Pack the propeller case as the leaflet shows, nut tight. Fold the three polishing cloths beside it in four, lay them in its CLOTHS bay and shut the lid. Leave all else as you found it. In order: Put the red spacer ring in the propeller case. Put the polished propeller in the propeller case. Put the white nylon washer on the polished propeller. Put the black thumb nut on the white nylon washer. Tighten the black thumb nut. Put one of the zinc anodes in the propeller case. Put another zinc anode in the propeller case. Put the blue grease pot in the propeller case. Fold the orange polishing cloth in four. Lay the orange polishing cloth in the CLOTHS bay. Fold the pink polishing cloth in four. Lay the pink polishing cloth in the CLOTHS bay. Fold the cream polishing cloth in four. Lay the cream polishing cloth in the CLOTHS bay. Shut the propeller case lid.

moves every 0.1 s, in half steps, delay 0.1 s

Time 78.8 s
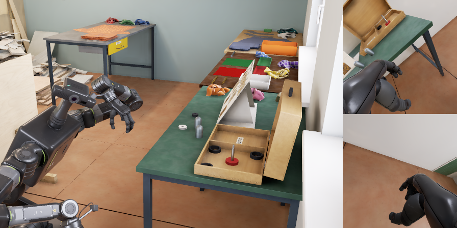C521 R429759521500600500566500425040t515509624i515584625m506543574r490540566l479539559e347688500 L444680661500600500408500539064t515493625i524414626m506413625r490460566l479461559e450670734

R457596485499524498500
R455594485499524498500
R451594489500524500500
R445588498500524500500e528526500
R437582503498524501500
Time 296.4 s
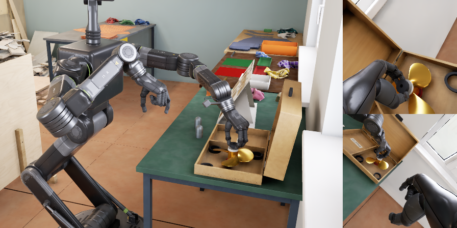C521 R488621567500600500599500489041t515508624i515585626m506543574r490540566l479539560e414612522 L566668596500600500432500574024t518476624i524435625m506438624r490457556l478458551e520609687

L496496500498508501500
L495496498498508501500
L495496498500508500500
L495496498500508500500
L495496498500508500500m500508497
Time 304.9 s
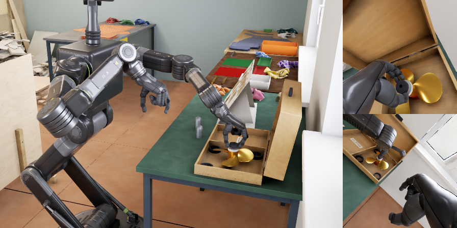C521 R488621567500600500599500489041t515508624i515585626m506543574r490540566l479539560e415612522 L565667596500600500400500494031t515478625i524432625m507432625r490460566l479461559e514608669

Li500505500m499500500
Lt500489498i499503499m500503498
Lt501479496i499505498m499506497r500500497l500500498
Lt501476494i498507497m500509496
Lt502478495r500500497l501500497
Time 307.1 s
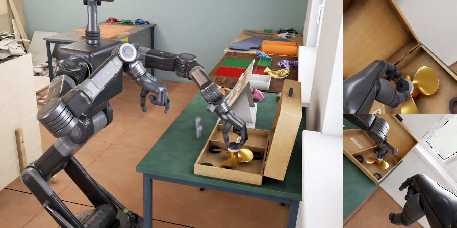C521 R488621567501600500599499489041t515508624i515585626m506543574r490540566l479539560e415612522 L565667596501600500406501533024t521475624i523434625m505437624r490458556l478458551e518609680

L498496501498518501500t492477493i499512496r500499500
L498496501498514501500
L498496501500510500500t490478493m501505498
hold
hold
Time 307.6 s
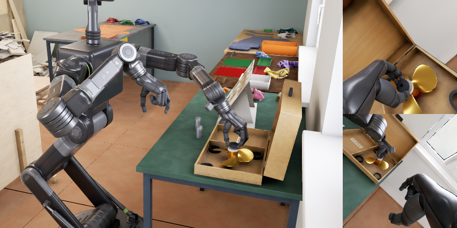C521 R488621567500600500599500489041t515508624i515585626m506543574r490540566l479539560e415612522 L565667596500600500410500544024t520475624i523434625m505438624r490457556l478458551e519609683

L499496498498504501500t490474491i499514496m501507497
L499496498498508501500t491466487i498518494m501511495
L499496498499512498500t491465486i498519494
L497496499499516498500
L497496499500516500500t490464485
L497496499500518500500
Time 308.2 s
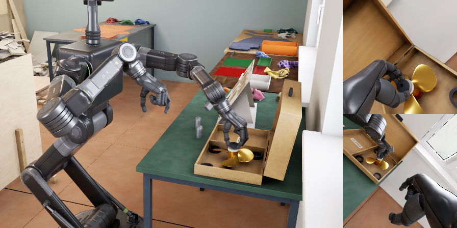C521 R488621567501600500599499489041t515508624i515585626m506543574r490540566l479539560e415612522 L565667596500600500412500548024t521475624i524434625m506438624r490457556l478458551e519609684

L499496498500518500500t489464485
L496496495497518499500t499467487i497519493m500509496
L491496495498516501500t515475490i497520493m499513494
L487496499498512501500t514487496i497519493m499512495
L485496500499510503500
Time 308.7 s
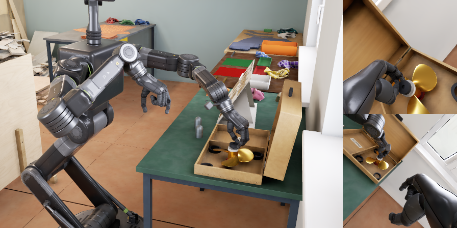C521 R488621567500600500599500489041t515508624i515585626m506543574r490540566l479539560e414612522 L567667596501600500419501559000t504449615i523439624m507443622r490457556l478458551e520610685

L484498498499508503500t513488496i496519494m498514494
L484498498501506502500t512487495i496520493m498516493
Lt512486494i496521492
Lt513485494i497522492m500517492
Lt513484493m500517491
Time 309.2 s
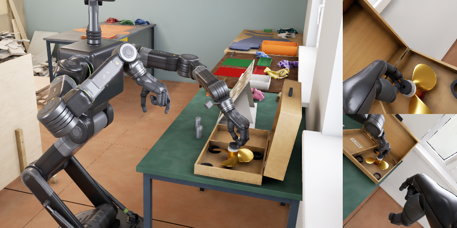C521 R488621567500600500599500489041t515508624i515585626m506543574r490540566l479539560e414612522 L567667596501600500422501563000t505449616i523439626m505443625r490457556l478458551e520610686

Li498523491m499518491
Lt513489495i499520492m501514492r500500501l500500501
L486498501t509507503i501504497m502502497r500501502l500500503
L485496500t504529507i502487499m500484500r500501505l501502507
L484492498t503537507i501485499m501477500r500502505l501502504
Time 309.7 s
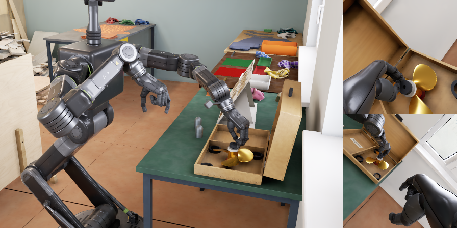C521 R488621567500600500599500489041t515508624i515585626m506543574r490540566l479539560e414612522 L567667596501600500422501563000t505449617i524439626m507443625r490457557l478458552e520610686

L484490498t504542507i501479500m500481501l500501503
L487498501t510540504i500488500m499489500r500500502l500500502
L496500501t514525500i499495500r500500502
L501492502t507503500r500500502
Lt502492501i500501500r500500502l501500501e500490500
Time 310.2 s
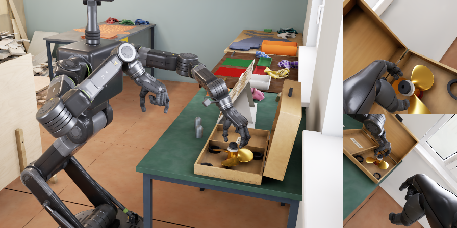C521 R487621567501600500599499489041t515508624i515585626m506543574r490540566l479539560e414612522 L565665596500600500422500563061t513495624i524419625m506420625r490459563l478460557e520609686

L499492503r500500502l501500501
Lt498494500
L499494503t499497500l500501501
L499496503r500501501
hold
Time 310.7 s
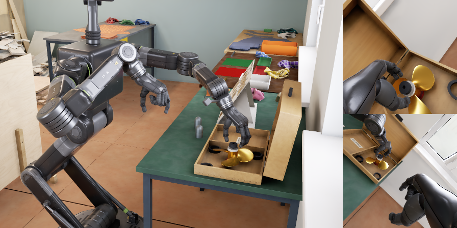C521 R488621567501600500599499489041t515508624i515585626m506543574r490540566l479539560e415612522 L565664596500600500422500563052t515487624i524420625m506420625r490459565l479460559e520608686

hold
L499498503499494498500
L499496503499488498500
L496496501500482500500
L496498501500478500500
L496500501500476500500
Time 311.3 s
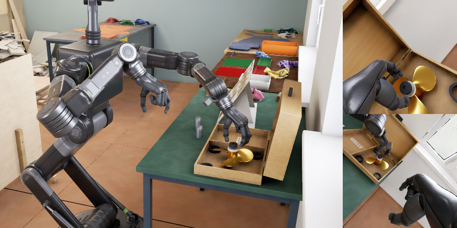C521 R488621567500600500599500489041t515508624i515585626m506543574r490540566l479539560e415612522 L566664596500600500418501557052t515487625i524420625m506420625r490460566l478461559e520608685

L499502503500478500500
L499504503
L499508503500494500500
L499510503
L499510503
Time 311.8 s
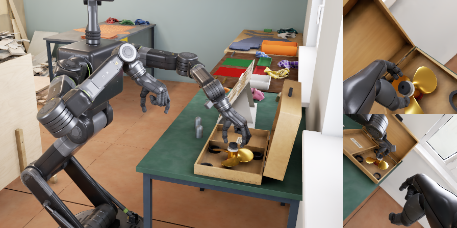C521 R488621567500600500599500489041t515508624i515585626m506543574r490540566l479539560e415612522 L565665596500600500411500545052t515487625i524420625m506420625r490460566l478461559e519608683

L499506503
L499504503
hold
hold
hold
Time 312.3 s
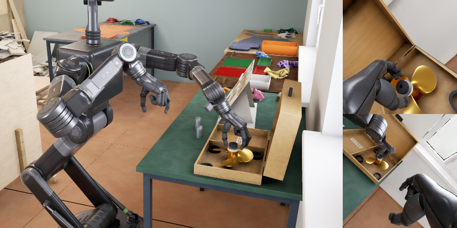C521 R488621567501600500599499489041t515508624i515585626m506543574r490540566l479539560e415612522 L565667596500600500411500545052t515487625i524420625m506420625r490460566l478461559e519609682

Lt500498500i500503500m500503500
Lt500495500i500505500m500505500
Li500505500
Lt500495500i500505500m500505500
Lt500496500i500505500m500505500
Lt500496500i500505500m500505500
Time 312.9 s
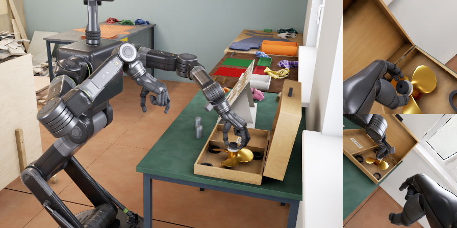C521 R488621567500600500599500489041t515508624i515585626m506543574r490540566l479539560e415612522 L565667596500600500411500545040t515481625i524426625m506426625r490460566l478461559e519609682

Lt500496500i500505500m500505500
Lt500495500i500505500m500505500
Lt500500499i500505500m500505500
Lt500501500i500505500m500505500
Li500505500m500505500
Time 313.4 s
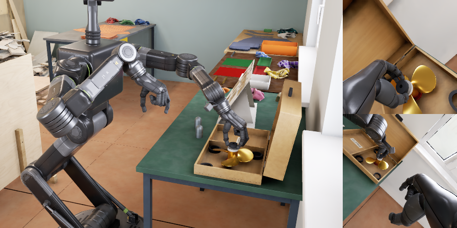C521 R488621567501600500599499489041t515508624i515585626m506543574r490540566l479539560e415612522 L565667596500600500411500545030t515479625i524433625m506434625r490460566l478461559e519609682

Li500506500m500505500
Lt501489498i499504498m500503498
Lt502471492i498512496m499511495r500500498l501499498
Lt504457483i497519492m499518491r500500497
Lt505455480i497522491m499520490l501499497
Lt506456480i496524490m499522489r500500497
